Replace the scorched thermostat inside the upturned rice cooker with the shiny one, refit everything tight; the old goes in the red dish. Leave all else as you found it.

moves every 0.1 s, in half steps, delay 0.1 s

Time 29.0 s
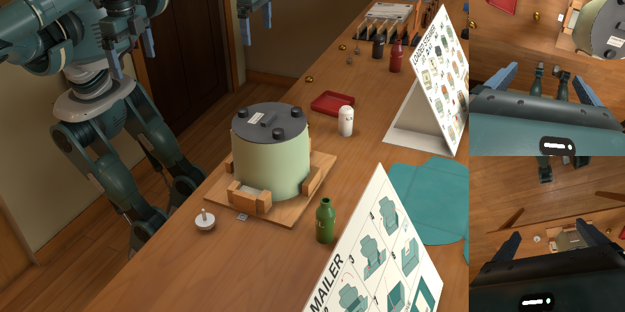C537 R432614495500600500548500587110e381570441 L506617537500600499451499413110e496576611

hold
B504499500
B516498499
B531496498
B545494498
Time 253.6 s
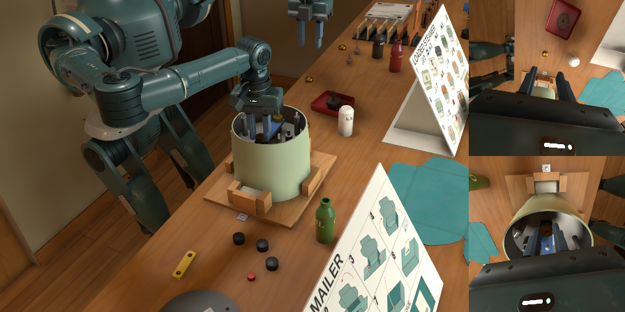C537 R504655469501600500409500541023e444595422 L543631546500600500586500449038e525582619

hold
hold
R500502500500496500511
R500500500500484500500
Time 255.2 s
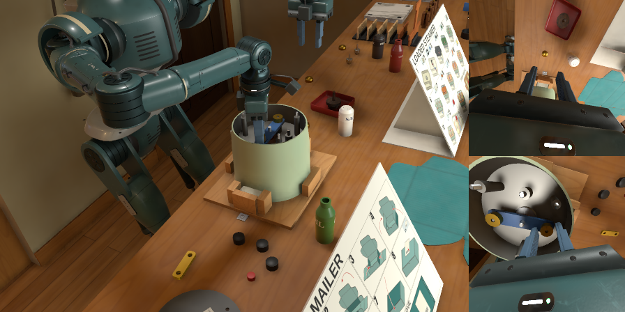C537 R504655469500600500504500400034e444596422 L543631546500600500586500449038e525582619

R500498500500376500500
R500498500500376500500
R500500500500378500500e500498500
R500502500500378500500
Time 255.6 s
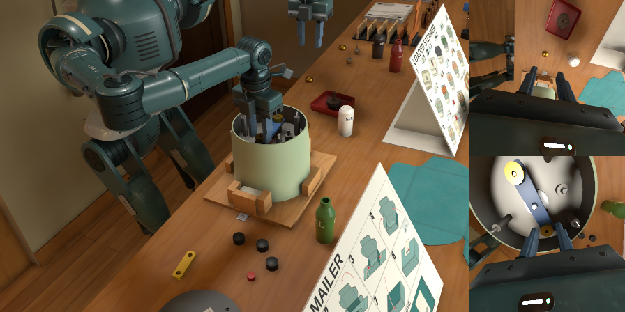C537 R504655469500600500586500449034e444597422 L543631546500600500586500449038e525582619

R500500500500376500500
R500500500500378500500
R500500500498376499500
R500500500498376499500
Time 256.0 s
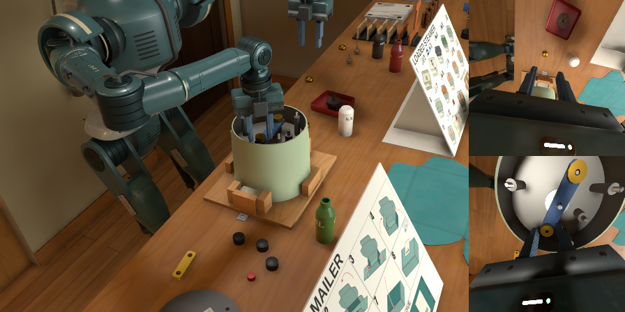C537 R504655469500600500594500535034e444597422 L543631546500600500586500449038e525582619

R500500500500376500500e498496499 Le500502500
R500500500500386500500
R500500500500426500500
R500500500
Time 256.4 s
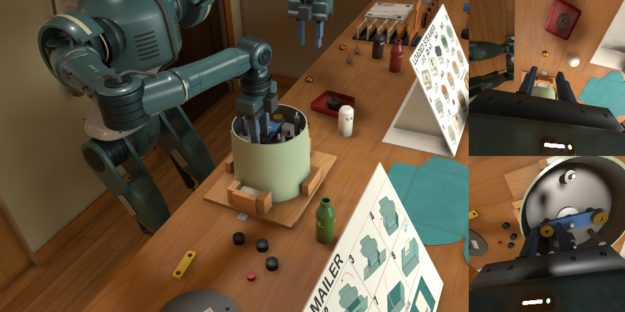C537 R504655469500600500537500593034e444597422 L543631546500600500586500449038e525582619

R500500500500496500500
hold
R500500500500502500466
R500500500500504500500
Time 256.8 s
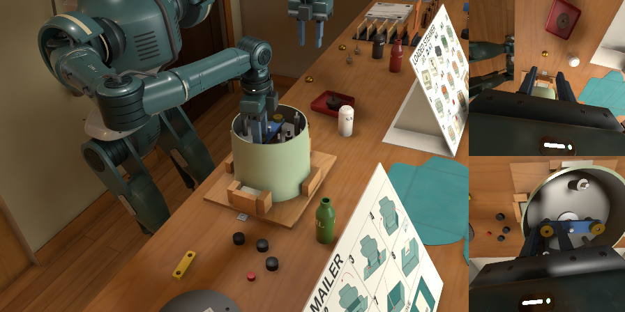C537 R504655469500600500532500595031e444597422 L543631546500600500586500449038e525582619

R500502500500514500500
R500502500500554500500
R500502500500598500500
R500502500500618500500
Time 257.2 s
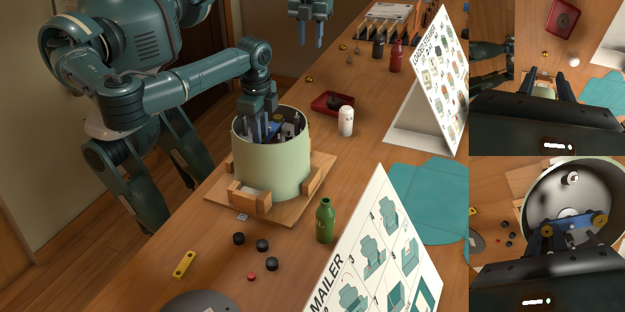C537 R504655469500600500564500576022e444597422 L543631546500600500586500449038e525582619

R500502500502622501500
R500502500502622501500e498492499
R500502500500622500500
R500502500500622500500
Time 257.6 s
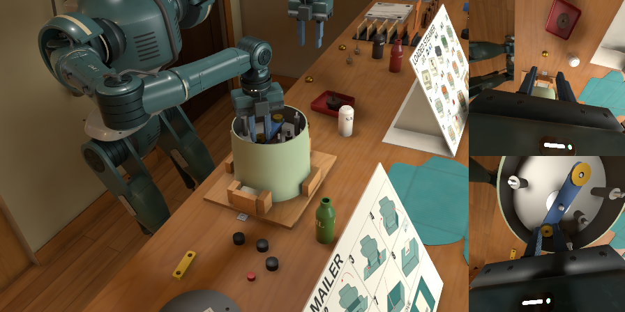C537 R504655469500600500600500498022e444596423 L543631546500600500586500449038e524583619

R500502500500622500500
R500502500500624500500
R500502500502624501500
R500502500502622501500
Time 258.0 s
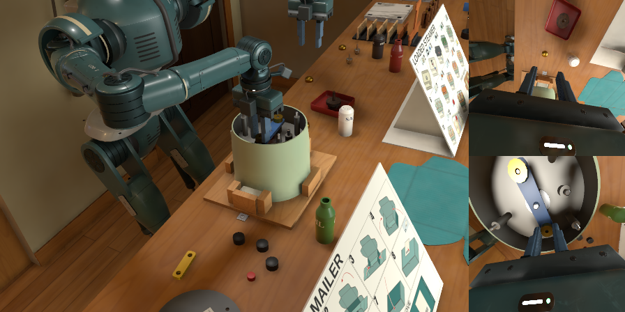C537 R504655469500600500561500421022e444596423 L543631546500600500586500449038e524583619

R500502500502622501500
R500502500500622500500
R500502500500622500500
R500502500502622501500
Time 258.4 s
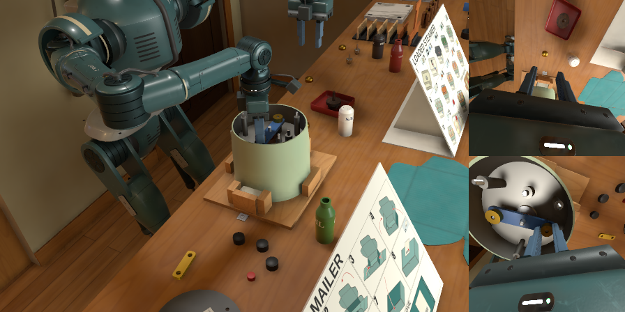C537 R504655469500600500477500403022e444596423 L543631546500600500586500449038e524583619

R500502500502622501500
R500502500502624501500e500494500
R500502500502624501500
R500502500500622500500
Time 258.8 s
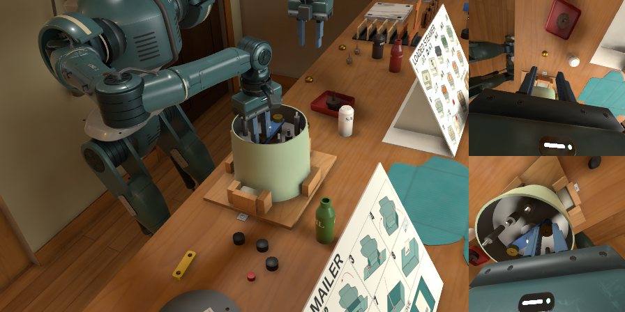C537 R504655469500600500410500456022e444596423 L543631546500600500586500449038e525582619

R500502500500624500500
R500502500500624500500
R500502500502616501500
R500502500502572501500
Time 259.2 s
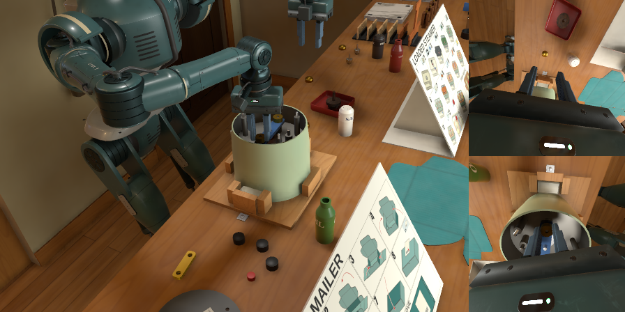C537 R504655469500600500409500541022e445596423 L543631546500600500586500449038e525582619

R500502500500530500500
hold
hold
R500502500500494500512
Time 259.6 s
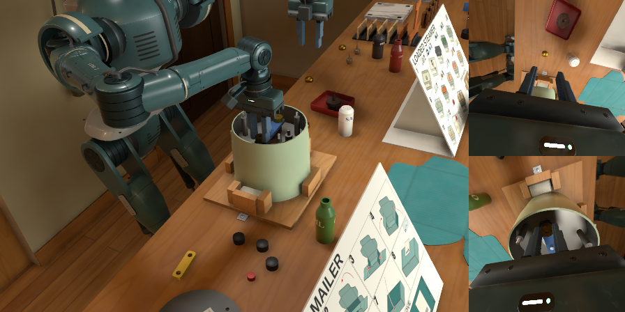C537 R504655469500600500415500553022e444596423 L543631546500600500586500449038e525582619

R500502500500484500500
R500502500500444500500
R500498500500402500500e498492499
R500498500500382500500
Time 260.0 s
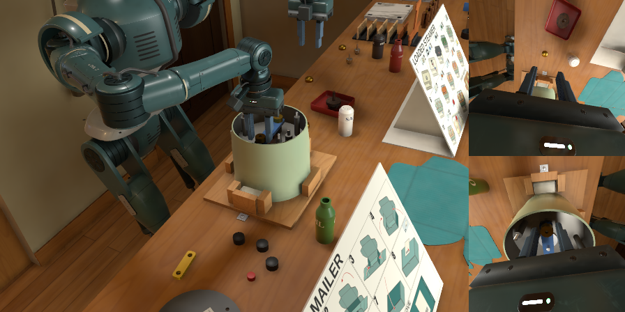C537 R504656469500600500401500517034e444596423 L543631546500600500586500449038e525582619

R500498500499378497500
R500500500501376498500
R500500500500378500500
R500500500498376499500
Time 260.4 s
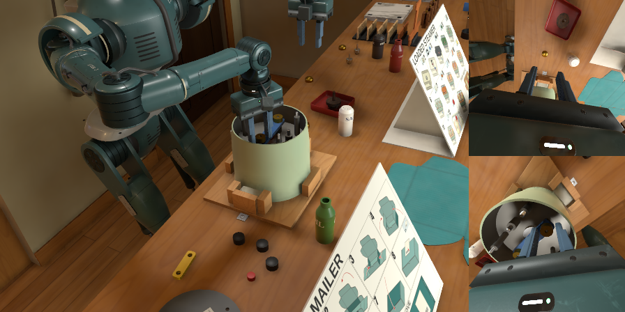C537 R503655469500600500425500434034e444596422 L543631546500600500586500449038e524583619

R500500500498376499500
R500500500500378500500e500496500
R500500500500378500500
R500500500500376500500
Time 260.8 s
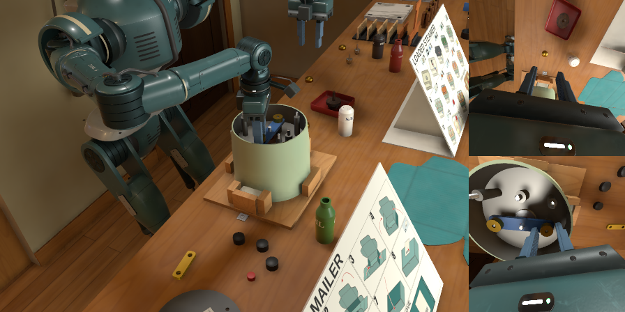C537 R504655469500600500504500400034e444596422 L543631546500600500586500449038e525582619

R500502500500378500500
R500500500501378498500
R500500500501378498500
R500500500498376499500
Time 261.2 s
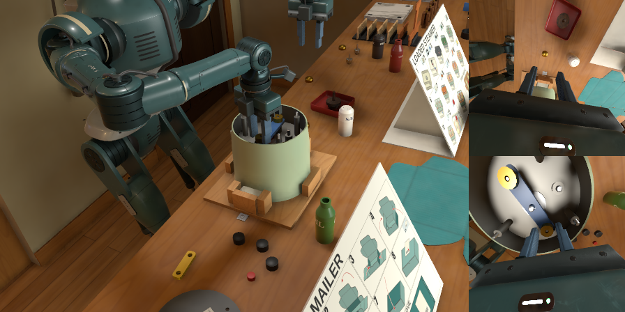C537 R504655469500600501580500440034e444597422 L543631546500600500586500449038e525582619

R500500500498376499500e500498500
R500500500500378500500
R500500500500376500500
R500500500500378500500
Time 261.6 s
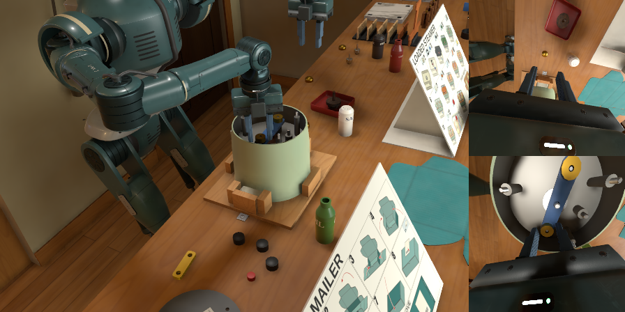C537 R504655469500600500597500524034e444597422 L543631546500600500586500449038e525582619

R500500500498376499500
R500500500498380499500e500498500
R500500500500386500500
R500500500500424500500
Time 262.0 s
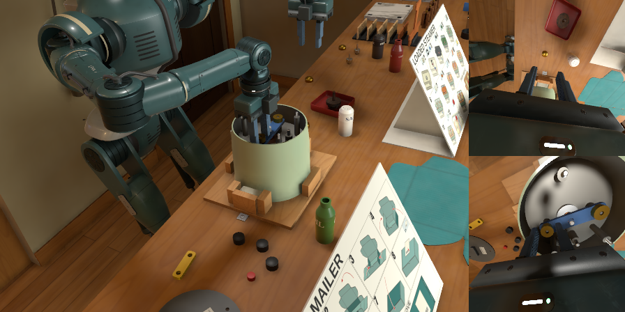C537 R504655470500600500544500590034e444598422 L543631546500600500586500449038e525582619

hold
hold
hold
R500500500500504500466
R501500498500516500500
